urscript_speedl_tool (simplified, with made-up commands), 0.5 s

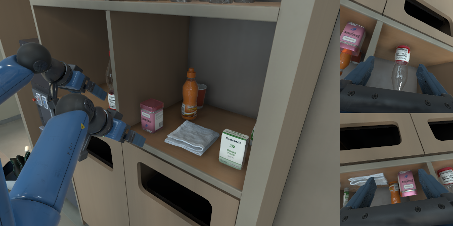R -124 373 581, 33 69 64, -88 -3 48, 94. L -262 293 721, 31 68 66, -91 3 40, 94. Camera 445, 1 45 89, 100 -1 0

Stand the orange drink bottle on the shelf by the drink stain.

right: speedl(in_tool([0.072, -0.233, -0.009, 0.14, -0.04, 0.10]), a=5)
right: rq_move(0)
left: speedl(in_tool([-0.004, -0.235, -0.005, 0.10, 0.02, 0.06]), a=5)
left: rq_move(0)
